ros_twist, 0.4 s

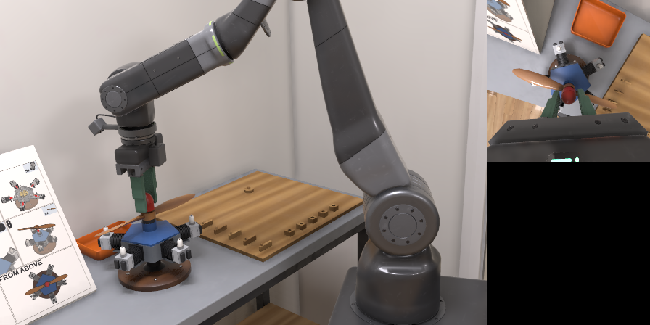R 527 22 973, 0 0 -100, 4 -100 0, 35. Base. Camera -26 988 1424, 32 -89 -33, -94 -32 -6

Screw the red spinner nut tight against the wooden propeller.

twist: {linear: {x: 0.000, y: 0.001, z: 0.000}, angular: {x: 0.00, y: 0.00, z: 2.13}}
gripper: {position: 0.035}
cmd_vel: {linear: {x: 0.000, y: 0.000}, angular: {z: 0.000}}
